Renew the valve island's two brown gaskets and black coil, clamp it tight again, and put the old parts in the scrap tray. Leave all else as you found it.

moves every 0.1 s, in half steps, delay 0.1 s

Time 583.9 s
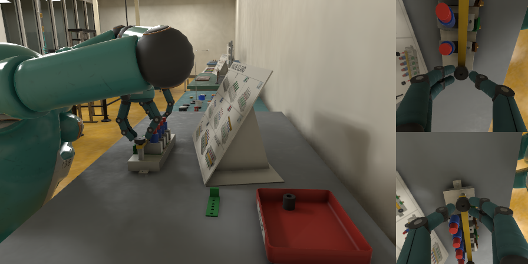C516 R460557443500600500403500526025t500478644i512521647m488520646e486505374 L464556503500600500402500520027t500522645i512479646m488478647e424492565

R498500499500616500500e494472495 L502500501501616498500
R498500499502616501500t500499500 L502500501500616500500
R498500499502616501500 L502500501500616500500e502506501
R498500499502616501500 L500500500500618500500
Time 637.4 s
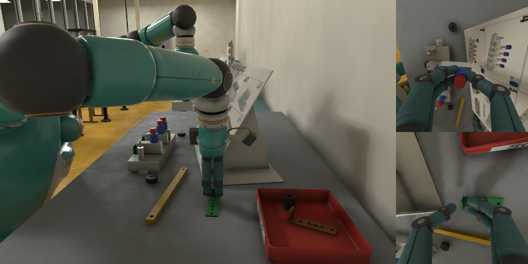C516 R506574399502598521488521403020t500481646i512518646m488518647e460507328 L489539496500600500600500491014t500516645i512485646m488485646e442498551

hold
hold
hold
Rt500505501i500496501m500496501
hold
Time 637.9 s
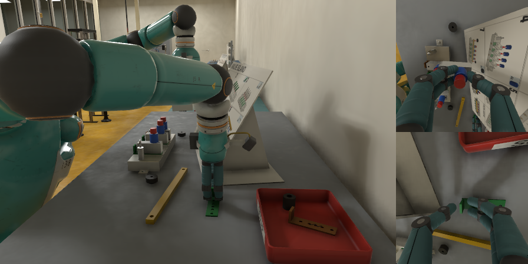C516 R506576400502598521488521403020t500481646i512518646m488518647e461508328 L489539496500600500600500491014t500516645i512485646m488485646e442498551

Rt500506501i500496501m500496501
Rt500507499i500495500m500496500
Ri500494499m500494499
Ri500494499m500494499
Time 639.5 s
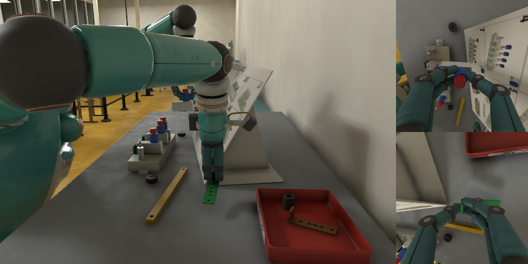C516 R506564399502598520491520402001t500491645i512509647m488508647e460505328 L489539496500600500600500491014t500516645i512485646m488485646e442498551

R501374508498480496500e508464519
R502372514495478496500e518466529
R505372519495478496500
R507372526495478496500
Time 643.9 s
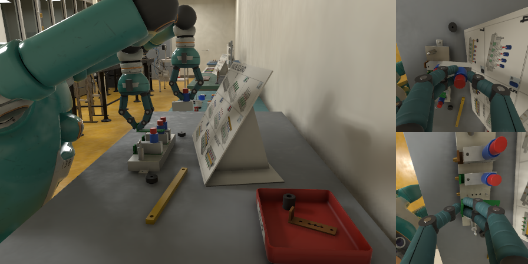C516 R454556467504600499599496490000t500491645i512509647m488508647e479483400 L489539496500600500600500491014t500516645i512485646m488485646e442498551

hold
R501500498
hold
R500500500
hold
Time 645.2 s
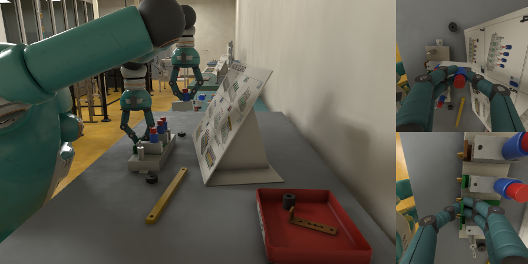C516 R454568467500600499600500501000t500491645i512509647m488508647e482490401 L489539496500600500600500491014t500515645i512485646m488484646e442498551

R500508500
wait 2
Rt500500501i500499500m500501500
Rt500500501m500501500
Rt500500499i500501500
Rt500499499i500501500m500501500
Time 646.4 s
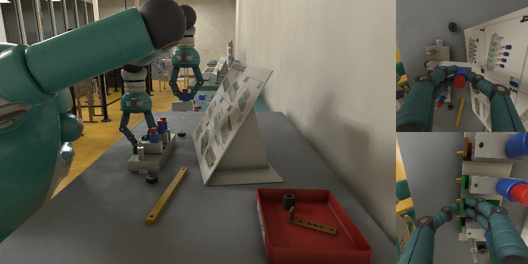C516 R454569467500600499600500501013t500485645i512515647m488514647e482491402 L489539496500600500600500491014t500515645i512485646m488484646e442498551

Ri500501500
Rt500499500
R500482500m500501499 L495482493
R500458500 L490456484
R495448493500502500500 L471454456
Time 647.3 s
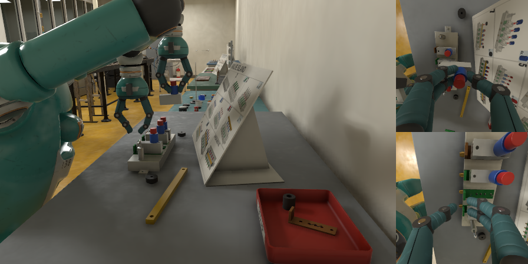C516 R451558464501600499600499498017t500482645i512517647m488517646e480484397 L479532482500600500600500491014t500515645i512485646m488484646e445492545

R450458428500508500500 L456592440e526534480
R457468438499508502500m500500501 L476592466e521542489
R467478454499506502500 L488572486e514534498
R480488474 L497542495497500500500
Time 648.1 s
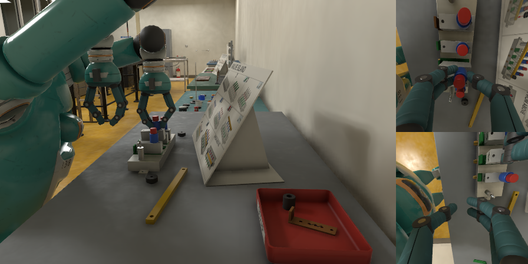C516 R439547446501600500600499491017t500482645i512517647m488517647e475475383 L468555468500600499600500491014t500515645i512485646m488484646e451501540

L502510501502500507500
L504522501503500512500
L503524500
L501518498500500503500
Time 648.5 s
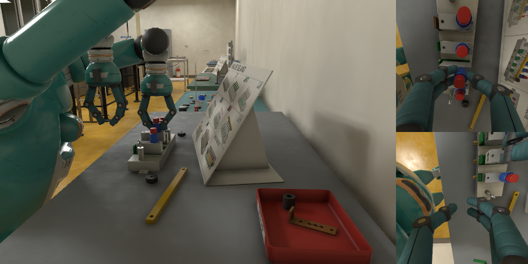C516 R439547446500600500600500491017t500482645i512517647m488517647e475475383 L468557468496600501600504491014t500515645i512485646m488484646e452502539

L500514500
L500512500
L500508500
hold
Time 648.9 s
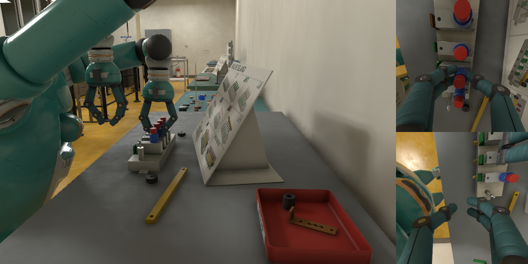C516 R439547446500600500600500491017t500482645i512517647m488517647e475475383 L469560468494600501599506491014t500515645i512485646m488484646e452505539

hold
Lt500494498i500505498m500505498
Lt500499500i500501500m500501500
Lt500502500i500498500m500498500
Lt500503500i500497500m500497500
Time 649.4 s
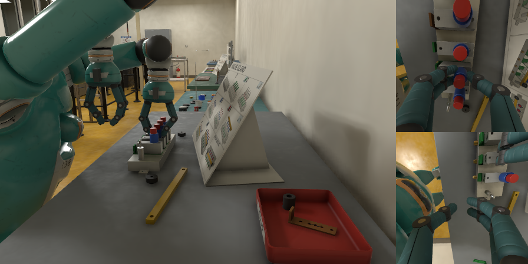C516 R439547446500600500600500491017t500482645i512517647m488517647e475475383 L469561468494600501599506491015t500516645i512484647m488483646e452505539

Lt500504500i500496500m500496500
hold
Lt500503500i500497500
Lt500502500
Lt500502500
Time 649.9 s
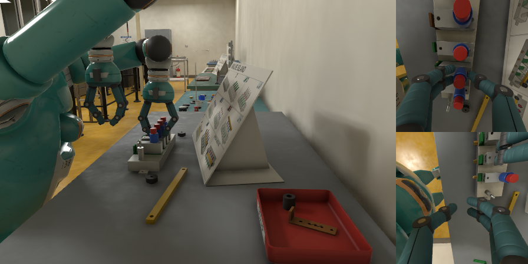C516 R439547446500600500600500491017t500482645i512517647m488517647e475475383 L469561468494600501599506491024t500521645i512480647m488479646e452505539

Lm500499500
L500490500
L500474500
L500458500
L500450500
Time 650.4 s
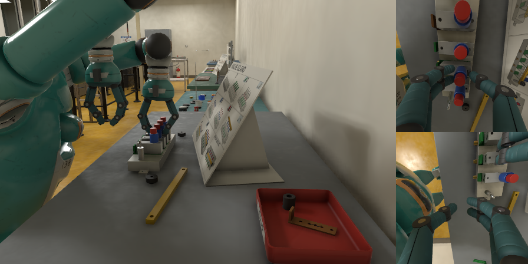C516 R439547446500600500600500491017t500482645i512517647m488517647e475475383 L469558468494600501599506491027t500522645i512479647m488479646e452504539

L501452508
L501464524500500497500e482478519
L503478551e469482542
R500500500 L506494583499498494500
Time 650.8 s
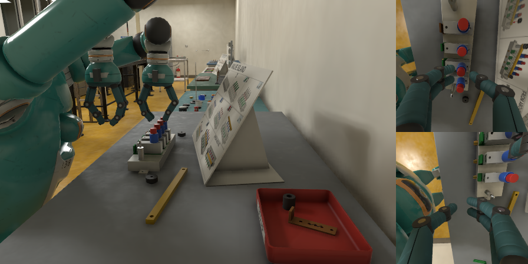C516 R439547446500600500600500491017t500482645i512517647m488517647e475475383 L469549470495600500600505491027t500522645i512479647m488478646e450499540

L507506595499498494500
L504510582499500494500
L502508552
L501504521
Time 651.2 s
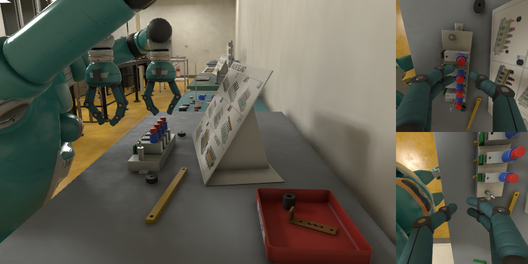C516 R439547446500600500600500491017t500482645i512517647m488517647e475475383 L470549488499600499600500492027t500522645i512479647m488478646e440500555

hold
hold
hold
L500518500
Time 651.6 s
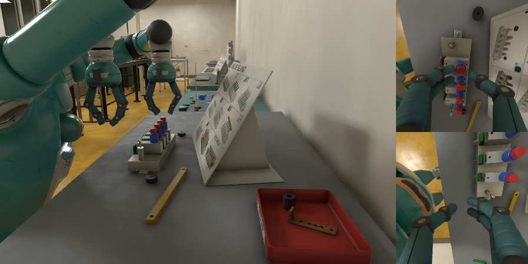C516 R439547446500600500600500491017t500482645i512517647m488517647e475475383 L470549491500600500600500492027t500522645i512479647m488478646e438500557

L498536499
L498540499
L500534500
L500532500
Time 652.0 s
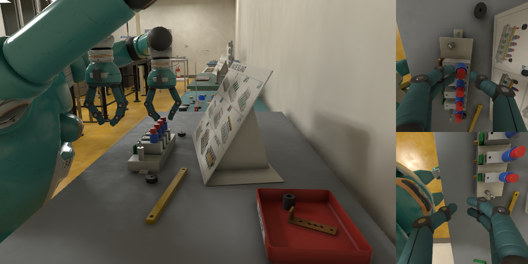C516 R439547446500600500600500491017t500482645i512517647m488517647e475475383 L470555491500600500600500492027t500522645i512479647m488478646e438503557

L500528500e500508503
L500516500
hold
hold
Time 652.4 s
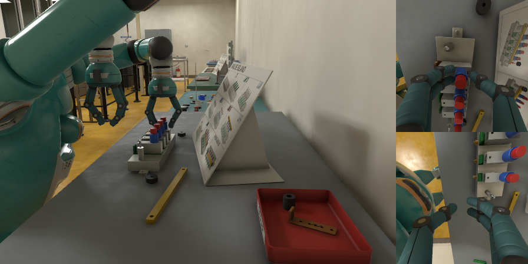C516 R439547446500600500600500491017t500482645i512517647m488517647e475476382 L470561491500600500600500492027t500522645i512479647m488478646e439506558

hold
Lt500496500i500505500m500504500
Lt500495500m500505500
Lt500495500i500505500
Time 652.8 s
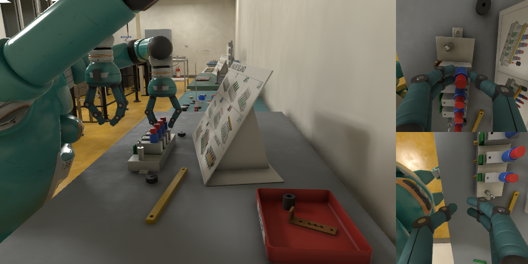C516 R439547446500600500600500491017t500482645i512517647m488517647e475475382 L470561491500600500600500492023t500521645i512481647m488480646e439505558

Lt500495500i500505500m500505500
Lt500495500i500505500m500505500
Lt500501500i500501500m500502500
Lt500495498i500504498m500503499
Lt500490496i500507497m500506497
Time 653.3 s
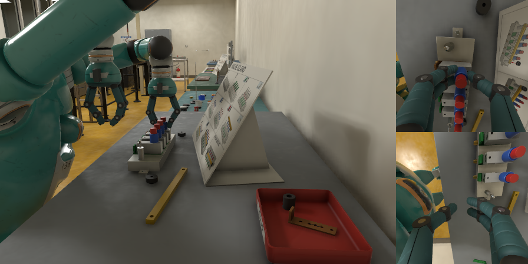C516 R439547446500600500600500491017t500482645i512517647m488517647e475475382 L470560491500600500600500492017t500518646i512484647m488484647e439505558

R502500504 Lt500486494i500510496m500509496
R510504523 L500488500
R517512546501500498500 L500474500t500487495i500510496m500510497
R526518574501500496500 L502456501
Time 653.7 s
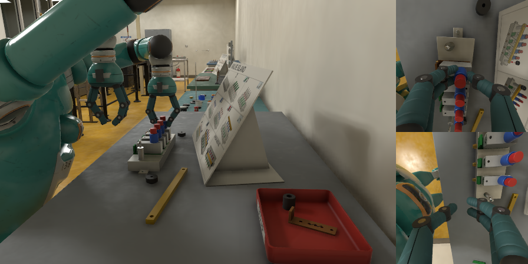C516 R440548449501600500600499491017t500482645i512517647m488517647e475476384 L470559491500600500600500492014t500515645i512485647m488484646e439505558

R535520594499500494500e502508585 L505446507i500511496
R540524605499500494500 L520440526
R538526607499502494500 L534442547
R538526604501500496500 L550452570
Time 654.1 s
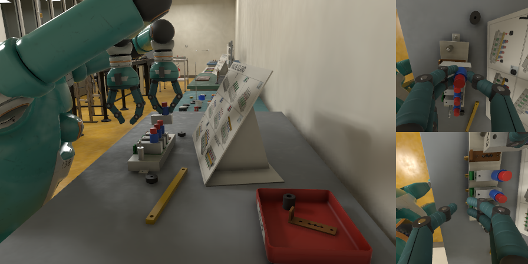C516 R448553469504600499600496491017t500482645i512517647m488517647e476478401 L473547494500600500600500492014t500515645i512485647m488484647e437500558

R537520595502500494500 L558462581501500498500
R530516575502500494500 L558474584
R519512553501500496500 L555480576e489494507
R509506527 L544486560
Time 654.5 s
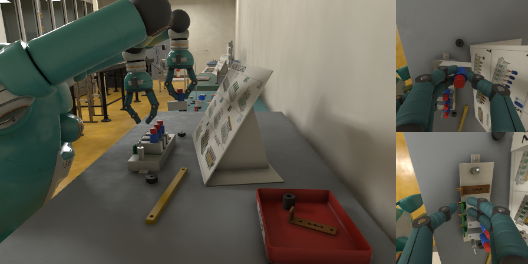C516 R455557488508600498599492491017t500482645i512517647m488517647e474484418 L485540511500600500600500492014t500515645i512485647m488484647e433499561

L529492541
R501500498 L514498521
hold
hold
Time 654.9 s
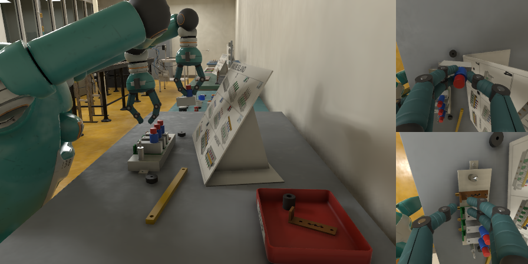C516 R456558490508600499599492491017t500482645i512517647m488517647e473485421 L490539519500600500600500492014t500515645i512485647m488484647e432499562

hold
hold
R499518502
R500538503
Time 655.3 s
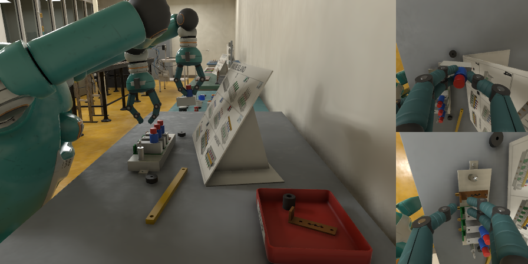C516 R456558490508600499599492491017t500482645i512517647m488517647e473485421 L490539519500600500600500492014t500515645i512485647m488484647e432499562

R502544501
R503538500e503514505
R500532500e501508506
R500528500
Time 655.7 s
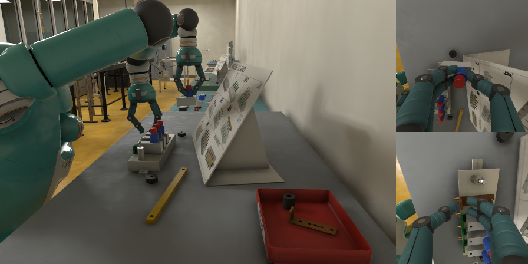C516 R456567490508600499599492491017t500482645i512517647m488517647e474489422 L490539519500600500600500492014t500515645i512485647m488484647e432499562

R500516500
hold
R500500500
hold
Rt500505501i500496501m500496501
hold
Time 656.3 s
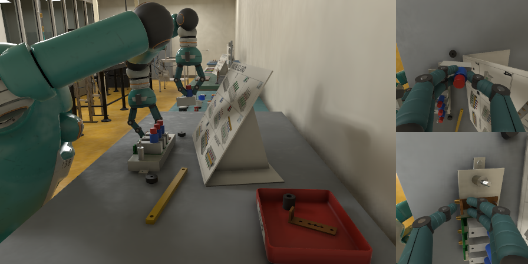C516 R456570490508600499599492491017t500482645i512517647m488517647e475490423 L490539519500600500600500492014t500515645i512485647m488484647e432499562

Rt500506500i500495500m500495500
Rt500505499i500494499m500493499
Ri500495499
hold
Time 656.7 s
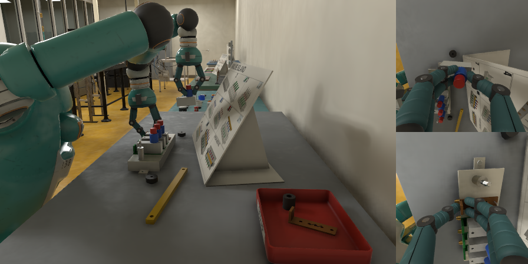C516 R456570490508600499599492491007t500488646i512512647m488512648e475490423 L490539519500600500600500492014t500515645i512485647m488484647e432499562

Rt500503500
Rt500505500i500498500m500497499 Lt500488495m500511495
Rt500506499i500497499m500496498
Rt500506499i500496499m500495498
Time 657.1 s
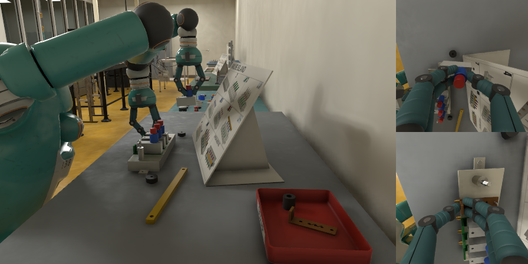C516 R456570490508600499599492491002t500490646i512509647m488509647e475490423 L490539519500600500600500492014t500515645i512485647m488485647e432499562

Rt500506497i500495498m500495497
Rm500494497
Rt500506496i500494497
hold
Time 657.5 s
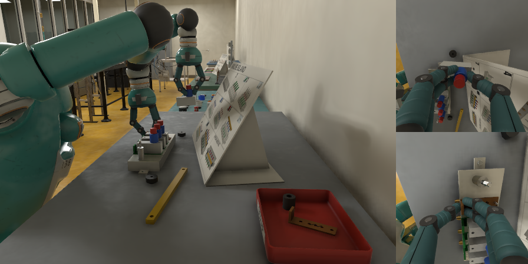C516 R456570490508600499599492491001t500491646i512509647m488509647e475490423 L490539519500600500600500492013t500515645i512485647m488485646e432499562

R503494500
R503486500
R506480499
R508476499
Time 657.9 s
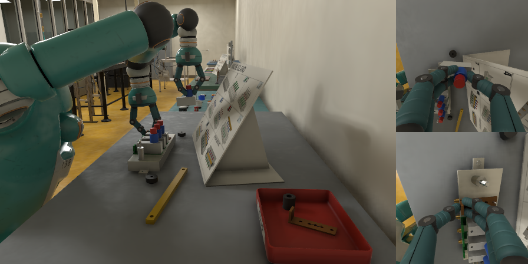C516 R457568490508600499599492491001t500490645i512508646m488508646e475490423 L490539519500600500600500492013t500515645i512485647m488485646e432499562

R507472501
R503466500
R498458499t500500501i500499500m500499500
R498450499m500498500
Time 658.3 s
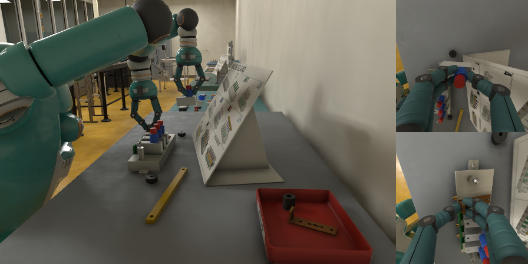C516 R458563490508600499599492491001t500491645i512509647m488509647e474487421 L490539519500600500600500492013t500515645i512485647m488485646e432499562

R500446500t500501501
R500450500t500503500i500498500m500497500
R500470500t500505499i500496499
Rt500506497m500497499
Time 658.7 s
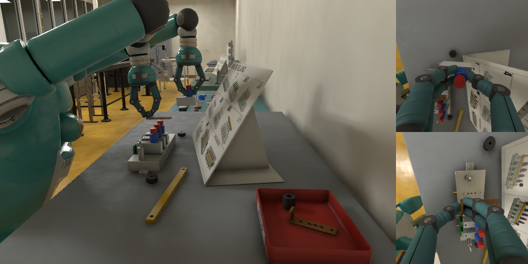C516 R458551490508600499599492491002t500490647i512509647m488508647e473483420 L490539519500600500600500492013t500515645i512485647m488485646e432499562

R499498502
hold
R500500500t500500499i500499499m500499499
Ri500498498
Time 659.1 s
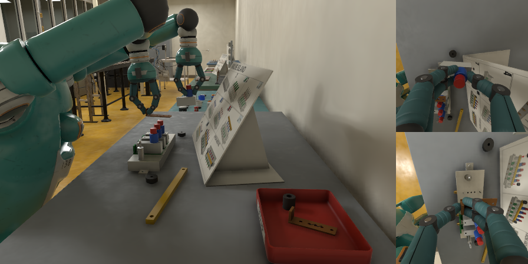C516 R458550490508600499599492491001t500491646i512509647m488508647e472482420 L490539519500600500600500492013t500515645i512485647m488485646e432499562

Rt500501498m500500498
Rt500503498i500497498
Rt500505498i500497499
Rt500506499i500496499m500498500
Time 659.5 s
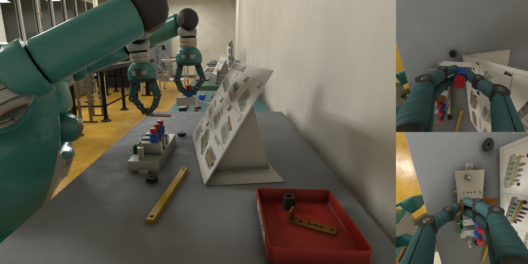C516 R458550490508600499599492491002t500490645i512509646m488509646e472482420 L490539519500600500600500492013t500515645i512485647m488485646e432499562

hold
hold
R502478491500502500500e496484489
R506458477500504500500e497472472
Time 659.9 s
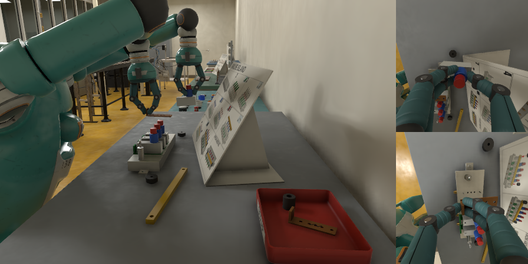C516 R458550490508600499599492491001t500491646i512509647m488510647e472482420 L490539519500600500600500492013t500515645i512485647m488485646e432499562

R513458444500506500500e507472442
R521474409500508500500e519480411
R528490387500510500500e522488388
R530502378500510500500e518498380
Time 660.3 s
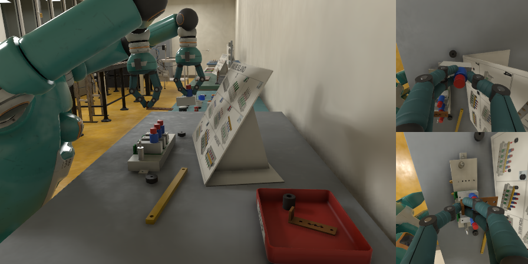C516 R460542479508600499599492486001t500491646i512509647m488510647e474477407 L490539519500600500600500492013t500515645i512485647m488485646e432499562

R531512377500510500500e514508376
R531516377497508500500e505514377
R536520380497508500500e495518377
R542522383499508502500e485524376
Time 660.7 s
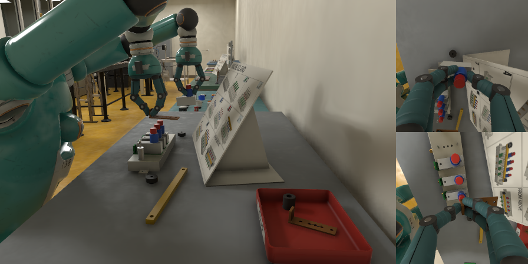C516 R467544452508600499598492480001t500491646i512509647m488510647e477478380 L490538519500600500600500492013t500515645i512485647m488485646e432499562

R552520386500510500500
R559522389498510499500
R566522394497508500500
R572520399497508500500
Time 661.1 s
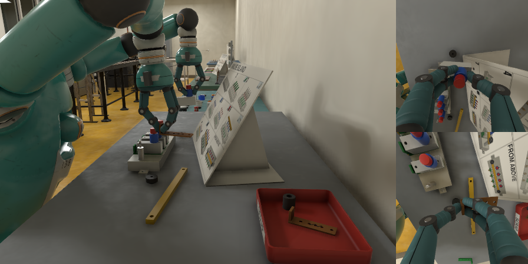C516 R477549427508600499596492473001t500491646i512509647m488510647e472484353 L490538519500600500600500492013t500515645i512485647m488485646e432499562

R578520401498510499500
R581520404498510499500e461522439
R585522409498510499500e467518454
R588520411498508499500e476518466
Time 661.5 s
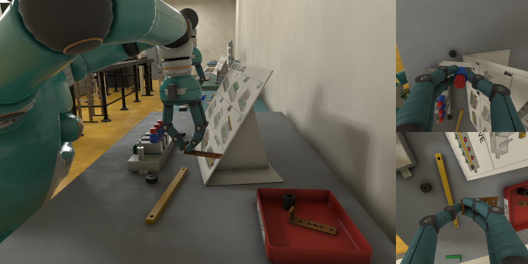C516 R493553405507600497594492467001t500491646i512509647m488510647e463491337 L490538519500600500600500492013t500515645i512485647m488485646e432499562

R589520413498508499500e484520475
R592520415501508498500e493514487
R593522418501510498500
R593520421498510499500
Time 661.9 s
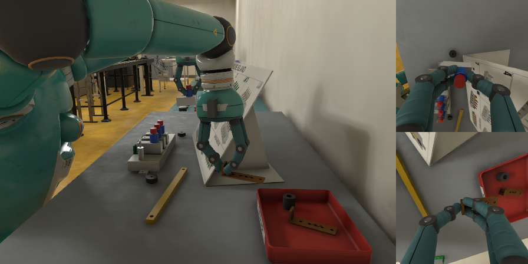C516 R510558388507600497592492461001t500491646i512509647m488510647e460495331 L490539519500600500600500492013t500515645i512485647m488485646e432499562

R588518430498508499500
R582516438500506497500
R568514449500506497500
R555510462
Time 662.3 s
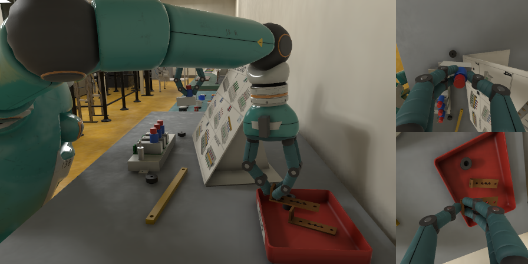C516 R532562369507600497589492455001t500491646i512509647m488510647e464499334 L490539519500600500600500492013t500515645i512485647m488485646e432499562

R532506479498502499500
hold
L500498500
hold
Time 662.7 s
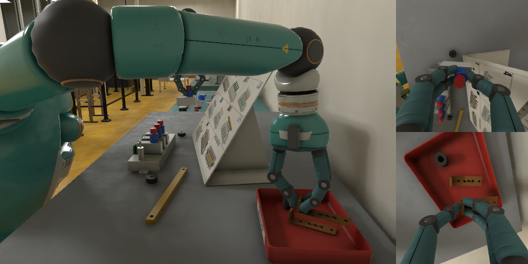C516 R539564363507600496588492453001t500491646i512509647m488510647e467501336 L490539519500600500600500492013t500515645i512485647m488485646e432499562

hold
hold
R500498503
hold
hold
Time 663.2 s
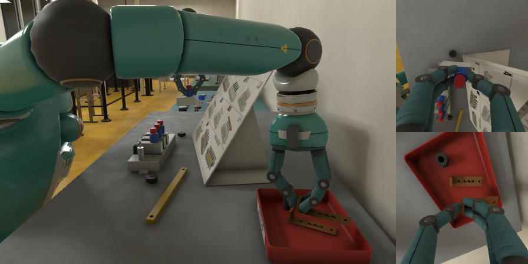C516 R539564364507600496588491453001t500491646i512509647m488510647e467500336 L490538519500600500600500492013t500515645i512485647m488485646e432499562

hold
R500526500
R500552500
R498558499e501512498
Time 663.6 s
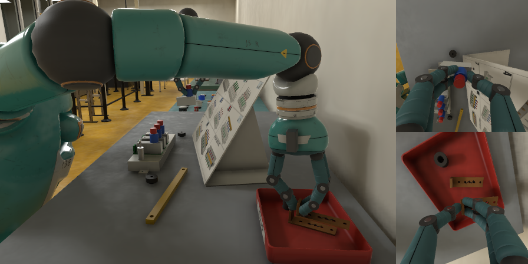C516 R539567364507600496588491453001t500491646i512509647m488510647e467501336 L490538519500600500600500492013t500515645i512485647m488485646e432499562

R498546499e502504501
R500524500e502502501
Re503506500
hold
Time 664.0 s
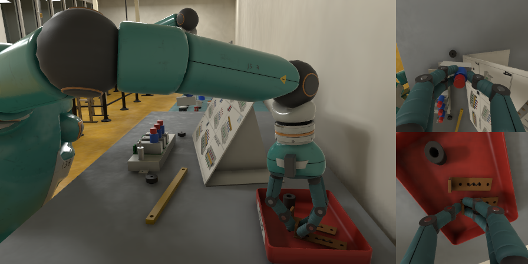C516 R539575364507600496588491453001t500491646i512509647m488510647e468503337 L490538519500600500600500492013t500515645i512485647m488485646e432499562

hold
hold
hold
hold
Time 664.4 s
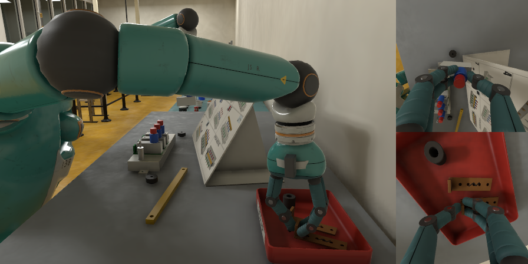C516 R539575364507600496588492453001t500491646i512509647m488510647e468504337 L490539519500600500600500492013t500515645i512485647m488485646e432499562

R500498500
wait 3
Rt500499500i500499500m500499500
Rt500499500i500499500m500499500
Rt500499500i500501500m500502500
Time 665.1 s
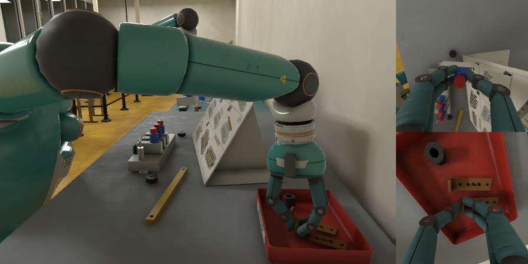C516 R539575364507600496588491453002t500491646i512509647m488510647e468503336 L490538519500600500600500492013t500515645i512485647m488485646e432499562

Rt500498500i500503500m500503500
Rt500497500i500505500m500505500
Rt500492500i500508500m500508500
Ri500506500m500505500
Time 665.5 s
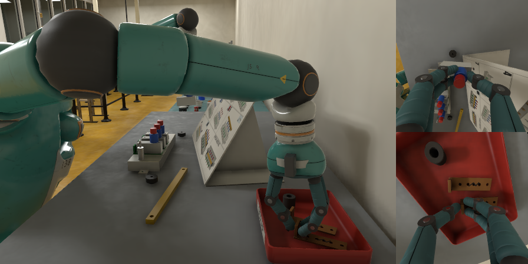C516 R539575364507600496588491453005t500489646i512511647m488512647e468503336 L490538519500600500600500492013t500515645i512485647m488485646e432499562

hold
hold
hold
R500484500
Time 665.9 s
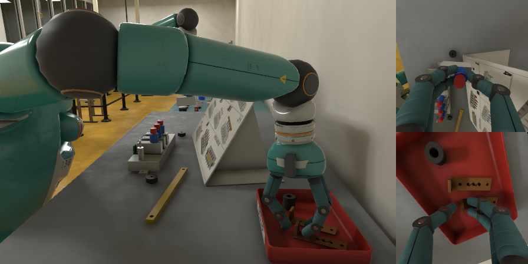C516 R539575364507600496588491453019t500481646i512517647m488517647e468503336 L490538519500600500600500492013t500515645i512485647m488485646e432499562

R500454500
R498420499
R498394499
R498392499e494466508
